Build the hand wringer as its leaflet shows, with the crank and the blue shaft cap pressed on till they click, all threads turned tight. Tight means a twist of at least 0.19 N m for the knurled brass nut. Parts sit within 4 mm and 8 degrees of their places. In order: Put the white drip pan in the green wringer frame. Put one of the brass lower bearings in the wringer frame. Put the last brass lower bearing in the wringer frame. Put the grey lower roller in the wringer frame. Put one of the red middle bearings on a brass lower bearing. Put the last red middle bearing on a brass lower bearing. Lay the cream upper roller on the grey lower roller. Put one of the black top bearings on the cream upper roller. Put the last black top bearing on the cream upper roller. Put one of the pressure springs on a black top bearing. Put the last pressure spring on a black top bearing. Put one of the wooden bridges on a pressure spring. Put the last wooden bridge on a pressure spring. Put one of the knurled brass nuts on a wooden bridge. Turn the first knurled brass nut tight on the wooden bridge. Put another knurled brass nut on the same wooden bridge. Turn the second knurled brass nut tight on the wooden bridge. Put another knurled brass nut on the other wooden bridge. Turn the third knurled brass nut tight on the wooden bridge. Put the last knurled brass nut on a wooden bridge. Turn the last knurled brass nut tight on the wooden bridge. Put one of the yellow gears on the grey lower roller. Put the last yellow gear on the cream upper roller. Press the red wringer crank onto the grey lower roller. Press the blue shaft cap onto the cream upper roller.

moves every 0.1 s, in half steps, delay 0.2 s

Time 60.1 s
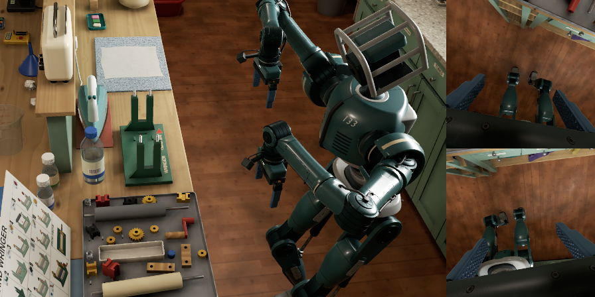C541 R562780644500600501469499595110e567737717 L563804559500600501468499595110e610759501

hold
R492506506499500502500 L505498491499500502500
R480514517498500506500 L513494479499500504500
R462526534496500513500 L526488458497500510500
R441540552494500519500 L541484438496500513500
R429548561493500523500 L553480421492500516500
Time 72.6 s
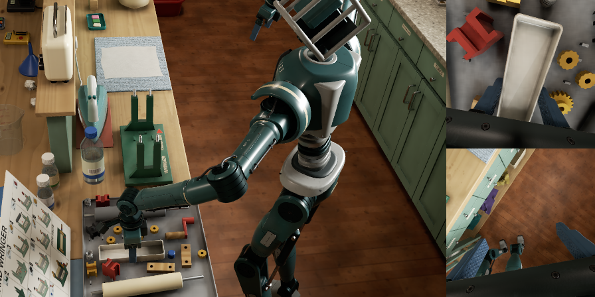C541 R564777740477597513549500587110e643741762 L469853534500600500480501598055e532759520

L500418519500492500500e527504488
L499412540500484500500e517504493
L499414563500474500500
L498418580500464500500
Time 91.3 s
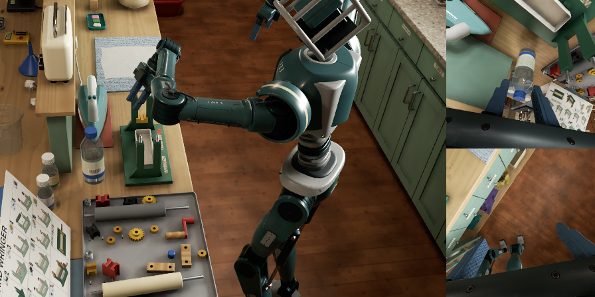C541 R564777740477597513549500587110e643741762 L456795635453584472556504417036e490748578

L485510378500464494500
L485520383500464494500
L485536385500466494500
L486548387498466495500
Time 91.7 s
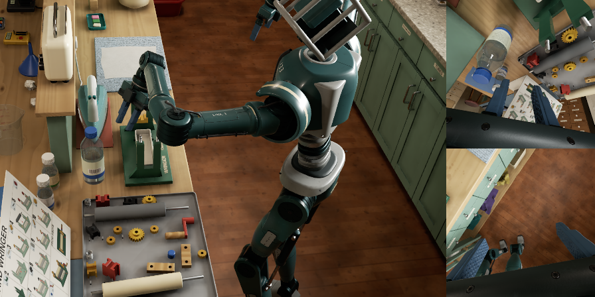C541 R564777740477597512549500587110e643741762 L453797609466587463576502435036e495750559

L487554390497464497500
L487556392495466496500
L487556392494466498500e523510470
L487556392494466500500
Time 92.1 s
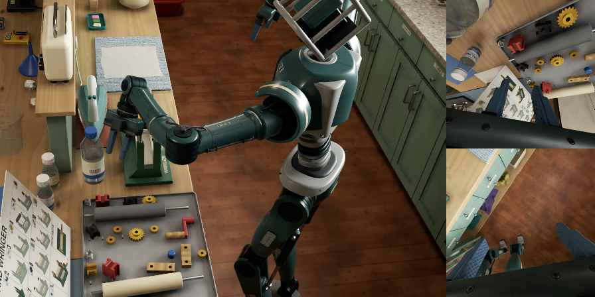C541 R564777740477597513549500587110e643741762 L450808584480587455590498457036e502754547

L487556392492466499500
L488556392490466499500
L487556392489468501500
L487556392489468502500
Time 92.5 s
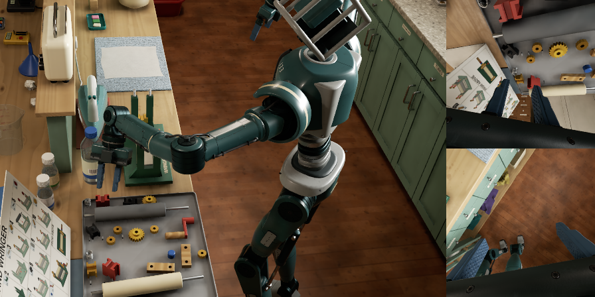C541 R564777740477597513549500587110e643741762 L447820560494585447598495481036e506757541

L486556394489468502500
L487556396489468502500
L488554401487472502500
L488546411486476504500
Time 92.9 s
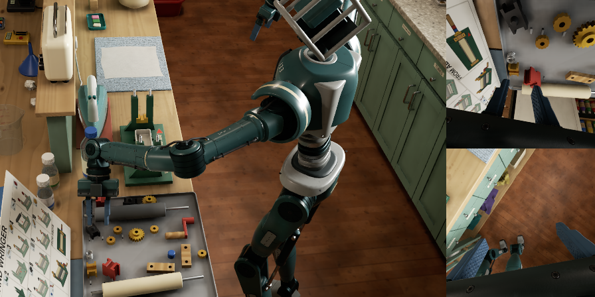C541 R564777740477597513549500587110e643741762 L445832536507580440600496506036e506761541

L490534437490482503500
L493520464495490502500
L496508488497496501500
L498502499
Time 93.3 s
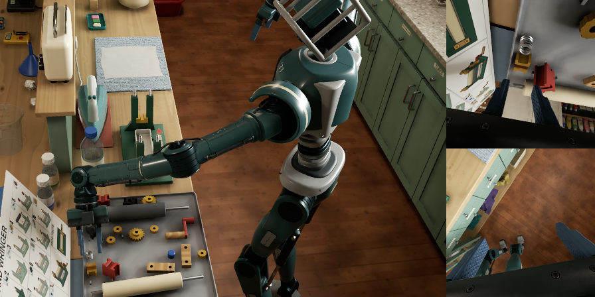C541 R564777740477597513549500587110e643741762 L443840519516575436597499523036e502767547

hold
hold
L500508500
L500518500
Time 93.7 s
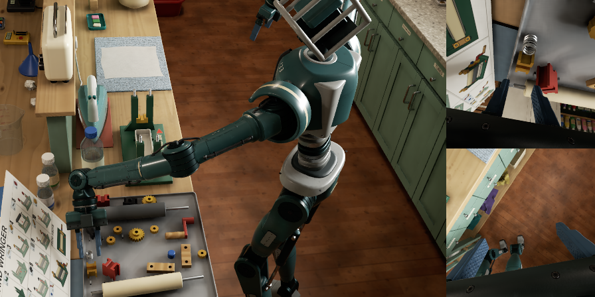C541 R564777740477597513549500587110e643741762 L442841518517574435597499524036e501769549

L502532501
L502540501499502502500
L501538498
L501530498
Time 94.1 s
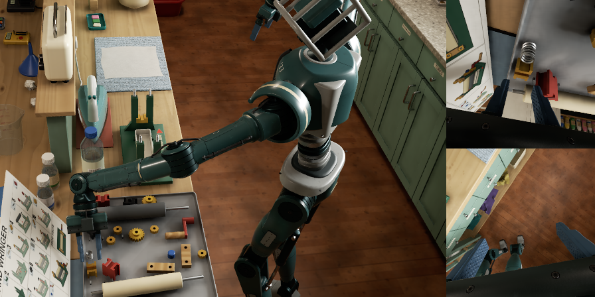C541 R564777740477597513549500587110e643741762 L443846518516574435597499524036e501771550

L500520500
L499512502
hold
hold
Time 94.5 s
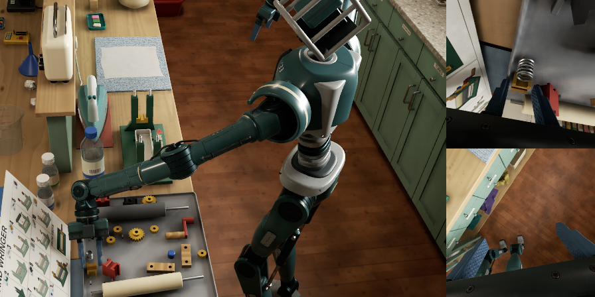C541 R564777740477597513549500587110e643741762 L443852518515574435597500523036e500774553

hold
L499504502503500499481
hold
hold
L502502501500500500500
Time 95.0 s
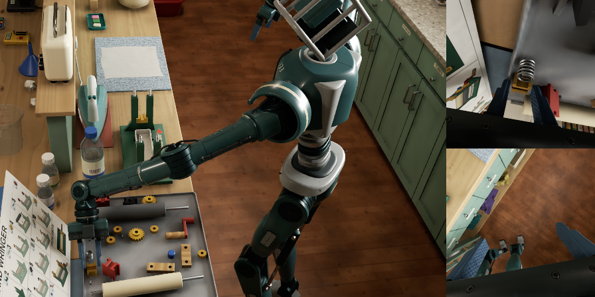C541 R564777740477597513549500587110e643741762 L442852518515574435597500523028e500775553

hold
hold
hold
hold
L500494500
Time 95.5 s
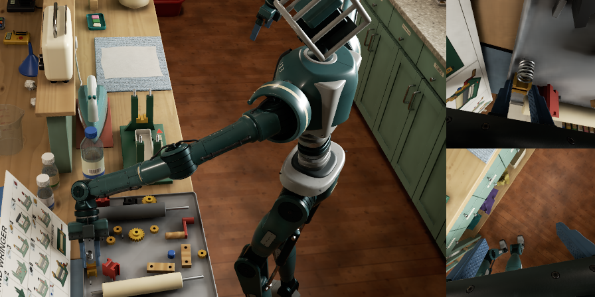C541 R564777740477597513549500587110e643741762 L442852518515574435597501523026e500775553

L500482500
L501454498501502498500
L500428500504508499500e515446457
L497402501509516499500
L497388501511524498500
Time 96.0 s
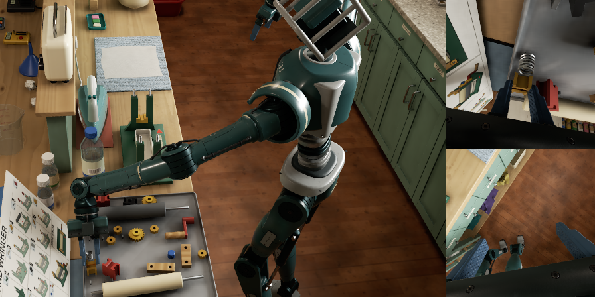C541 R563777740477597513549500587110e643741762 L442848518515575435597500523026e501772550

L496380501514532496500
L496378501514536496500
L496380505513536498500
L499390515511536499500
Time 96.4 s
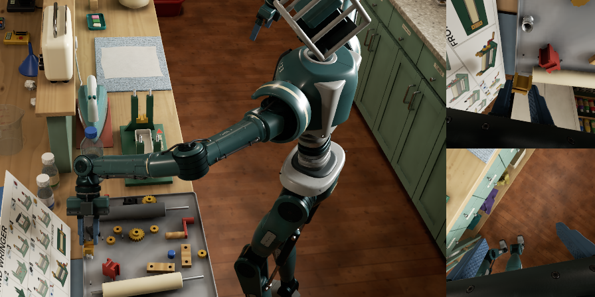C541 R564777740477597513549500587110e643741762 L442825519506580440600497505026e510759537

L508414539509538499500
L520440564509540499500
L530468591508540501500
L536488610506540502500
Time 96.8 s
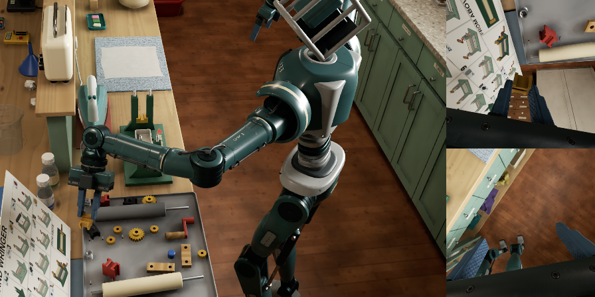C541 R564777740477597513549500587110e643741762 L442802523491585448597496477026e519756528

L540500617505538504500
L541502620505538504500
L541502620503538503500
L541502620501538504500
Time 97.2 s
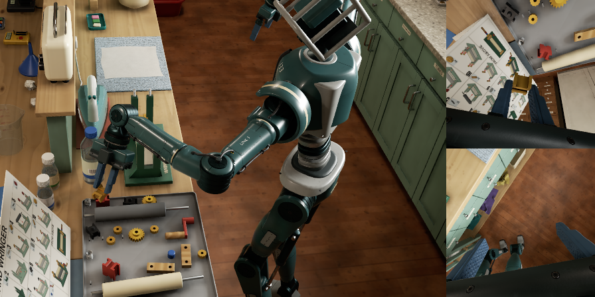C541 R564777740477597513549500587110e643741762 L449797545475587457586500449026e524757524

L539502619500538506500
L539502619498538506500
Re500502500 L541502620497538508500e459488532
L541502620495538509500
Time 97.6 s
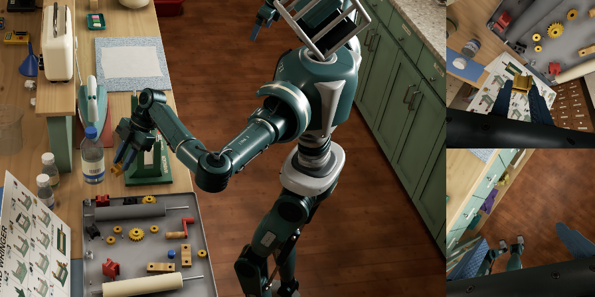C541 R564777740477597513549500587110e643741762 L458797570460586467568503427026e522756526

L539498619494538511500
L540500617492536510500
L537504608492534512500
L531512593492532512500e448490571
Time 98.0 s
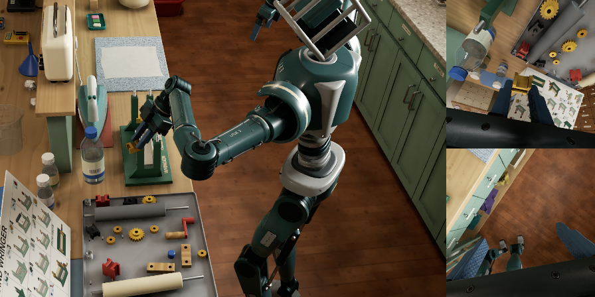C541 R564777740477597513549500587110e643741763 L467797596447581477544504410026e512754535

L520516564495524509500e467496548
L511514536496516505500e483498526
L506510513
L501502503499502502500
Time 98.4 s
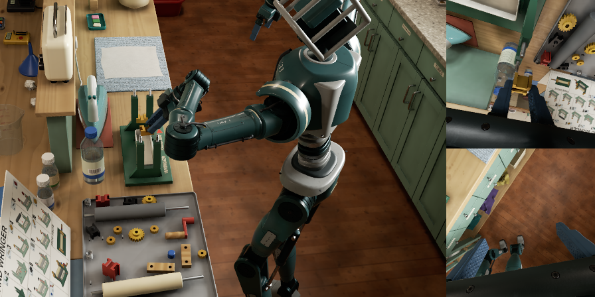C541 R564777741477597513549500587110e643741763 L473799616436576486523501403026e501752549

hold
hold
L500504500
L502510501
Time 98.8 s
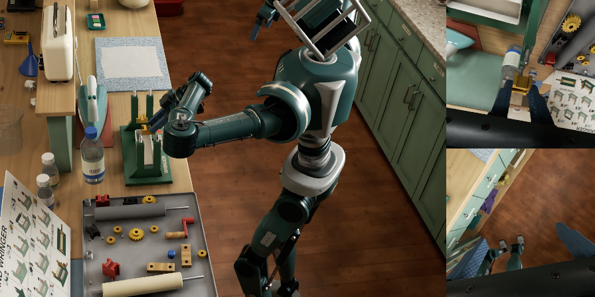C541 R564777740477597513549500587110e643741763 L474800617435575487519500402026e500752550

L503520499498500499500
L503528499
L502534501
L502536501
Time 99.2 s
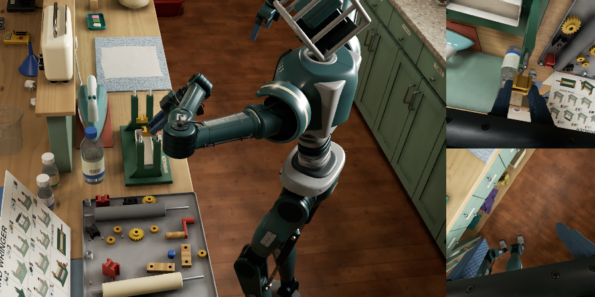C541 R564777740477597513549500587110e643741763 L474803617435575487519499402026e500753550

L500534500
L500534500501500498500
L500542500
L500548500
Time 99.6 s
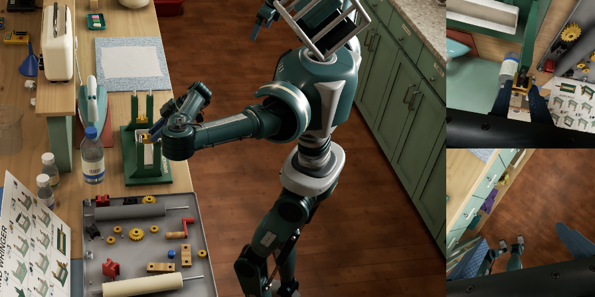C541 R564777740477597513549500587110e643741763 L474810617435575486519499402026e499756551

L500554500
L500558500e494516513
L500560500
L500558500
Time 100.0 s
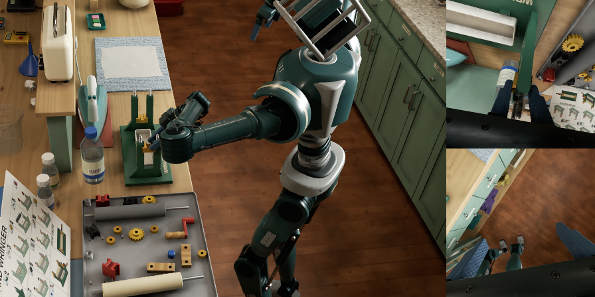C541 R564777740477597513549500587110e643741763 L474821617435575487519499402026e498760553

L500552500
L500542500
L500530500
L500518500
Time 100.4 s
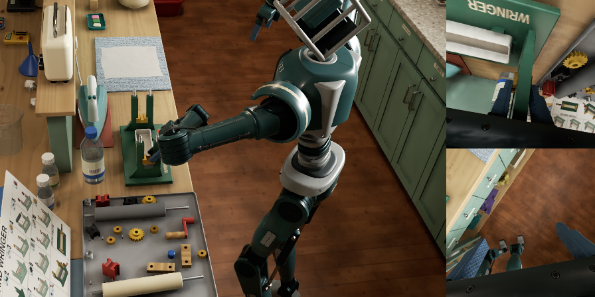C541 R564777740477597513549500587110e643741763 L474833617435575486519499402026e497765556

L500510500
L500506500
hold
hold
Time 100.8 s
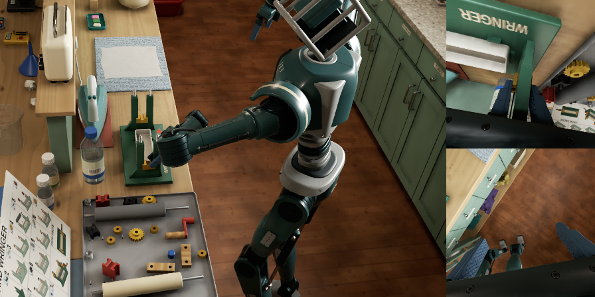C541 R564777740477597513549500587110e643741763 L474838617435575486519499402026e497767557

L500502500500500500510
hold
L500500500
hold
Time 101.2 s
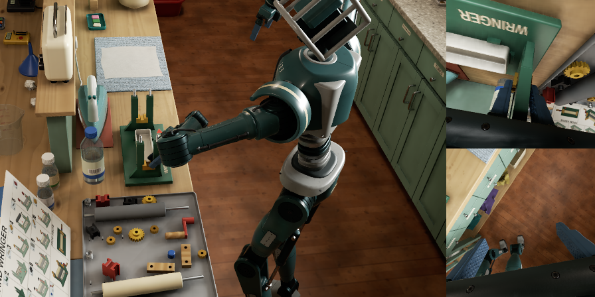C541 R564777740477597513549500587110e643741763 L474839617435575486519499402031e497767557

L500498500
L500486500
L500470500
L500446500
L500426500e505468487
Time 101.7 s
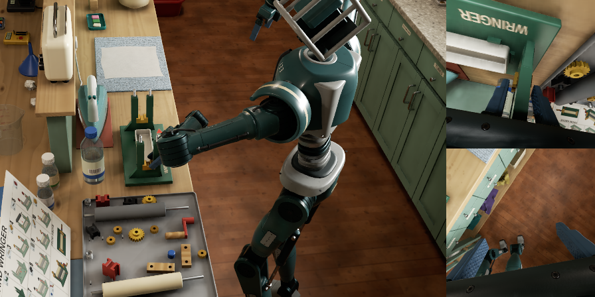C541 R564777740477597513549500587110e643741763 L474838617435575486519499402036e497767556

L501414498e505458485
L501410498
L501410498
L501414496496504499524
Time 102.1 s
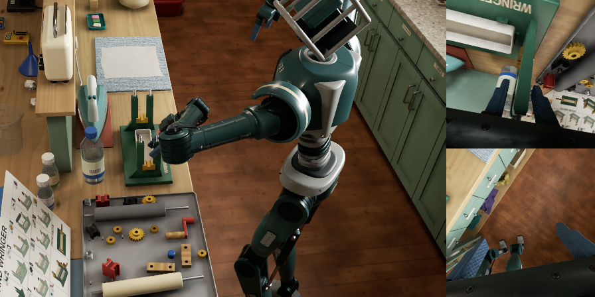C541 R564777740477597513549500587110e643741763 L474823617435575487519499402036e498760553

L499422489489514494500
L496434480482526490500
L493450470474542485500
L494464462467556480500
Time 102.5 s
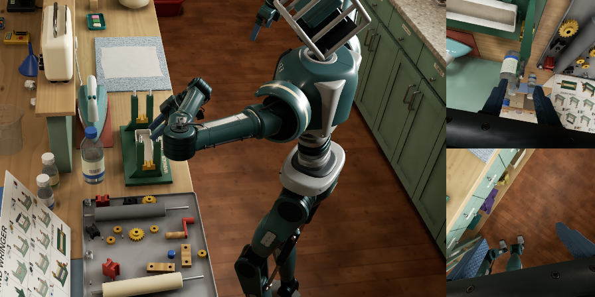C541 R564778740477597513549500587110e643741763 L474804616436576487514496401046e500753549

L492480455465562479500
L491494452465566479500
L491512452467568480500
L492526455469568481500
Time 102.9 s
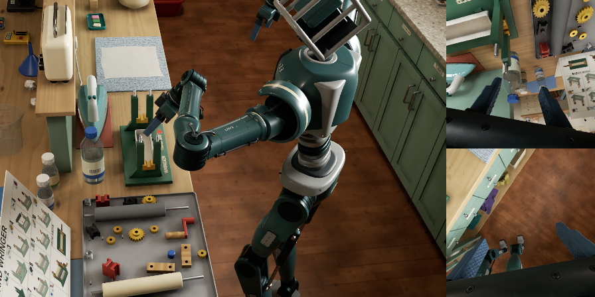C541 R564777740477597513549500587110e643741763 L473796609444582493475475406060e509752537

L494536456472570482500
L493538458474572485500
L493540458475572487500
L493540459477572488500
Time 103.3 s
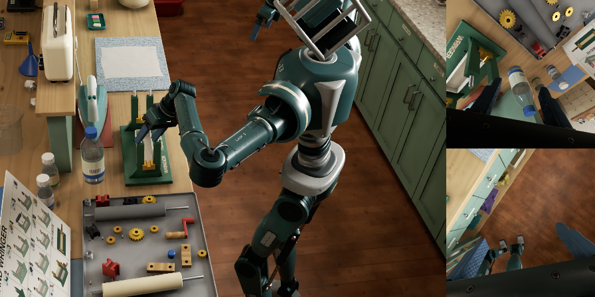C541 R564777740477597513549500587110e643741763 L471800599454589500430464439060e521755527

L493540458481574489500e539514480
L493538458482576490500e536514483
L493538458484576490500e531510485
L493538459488576492500e525506489
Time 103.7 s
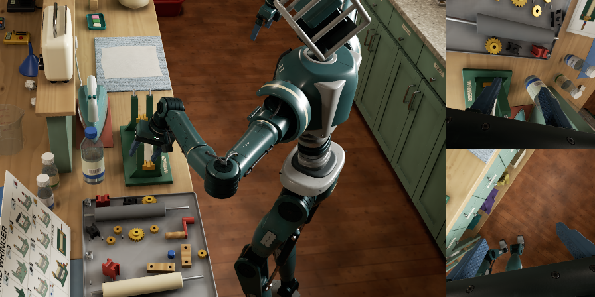C541 R564778740477597513549500587110e643741763 L470809589465593507407466490060e529758521

L495540460489578494500e520504490
L495538458491578497500e517506493
L495538458494578498500
L493538459496576499500
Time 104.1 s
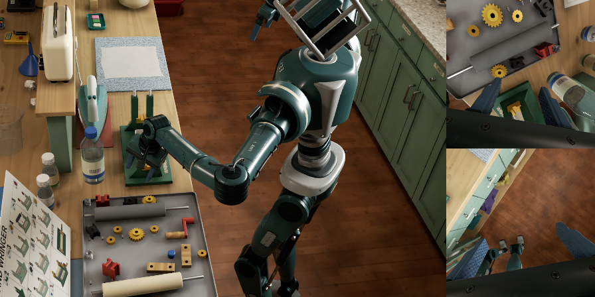C541 R564777740477597513549500587110e643741763 L468817580477596515415472546060e535760519

L493538459498574499500
L493534464502570501500
L497526472501554503500
L498516482501534503500
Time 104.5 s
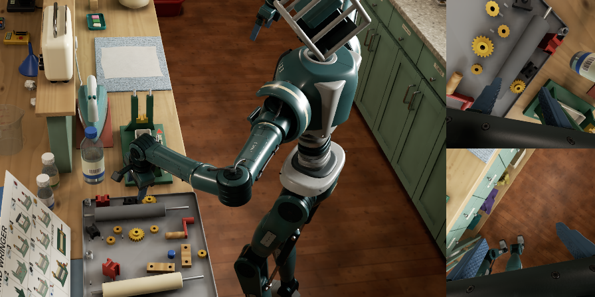C541 R564777740477597513549500587110e643741763 L467826571488597522453475585060e536760518

L499506491499516502500
L499502497500506500500
hold
hold
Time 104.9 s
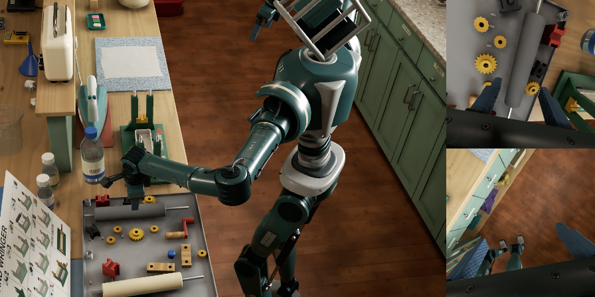C541 R564777740477597513549500587110e643741763 L467830566494597525478474594060e535760518

L499508502
L498518506
L496534511
L495546515
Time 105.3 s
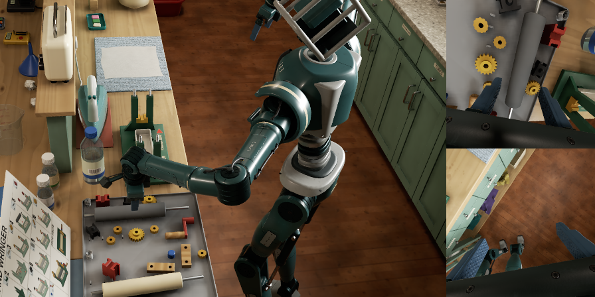C541 R564777740477597513549500587110e643741763 L466830566494596526479474594060e535760519

L494554517
L494554517500502500500
L495550515
L495546513
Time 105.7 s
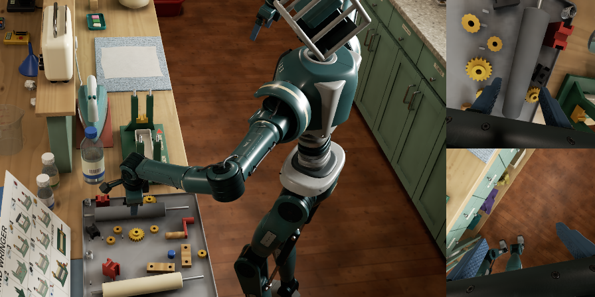C541 R564777740477597513549500587110e643741763 L465840569494597525479474594060e530759521

L497538509
L499530508
L501520504
L499510502
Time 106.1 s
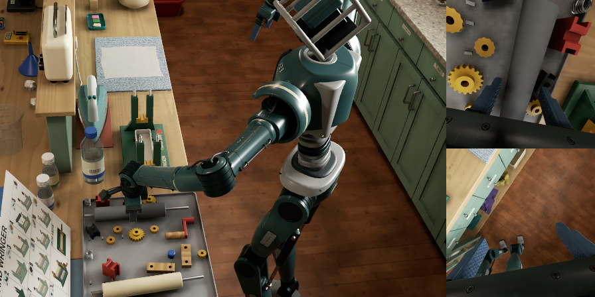C541 R564777740477597513549500587110e643741763 L464850572495597525480474595060e524760525

L499504502
hold
L500500500
L500500500500500500472
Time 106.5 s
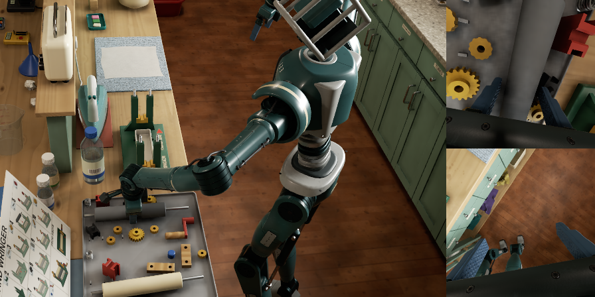C541 R564777740477597513549500587110e643741763 L464853573494597525480474595060e523760526

hold
hold
hold
hold
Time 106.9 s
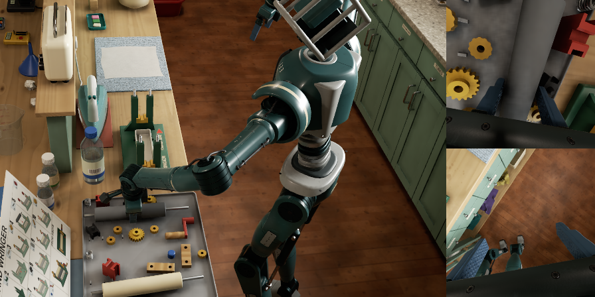C541 R564777740477597513549500587110e643741763 L464853573494597525480474595047e523760526

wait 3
L500490500
L500478500
L497452501
L499426502500498500500
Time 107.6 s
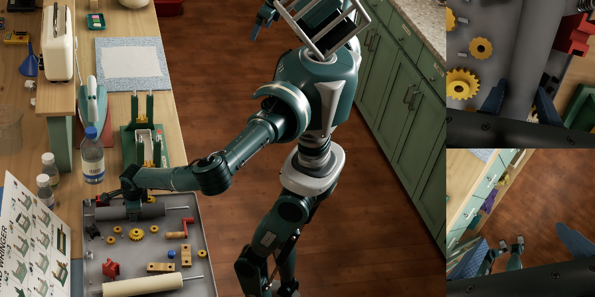C541 R564777740477597513549500587110e643741763 L465853573495597525480475595045e523760525

L500400506499488497500
L500386513498478495500
L499380521494468492500
L501378528495462490500
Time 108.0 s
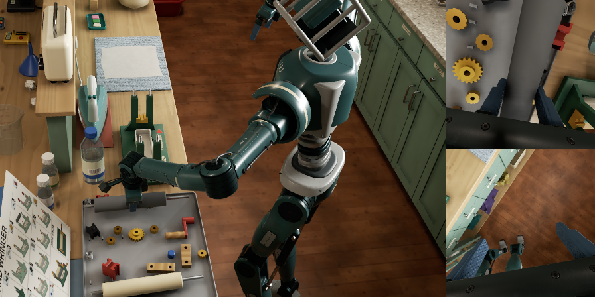C541 R564777740477597513549500587110e643741763 L464838573495597525476475594045e528759522

L500378532495456490500
L501380534495454490500
L502394549492454491500
Re500502500 L503418566492454491500e447474537
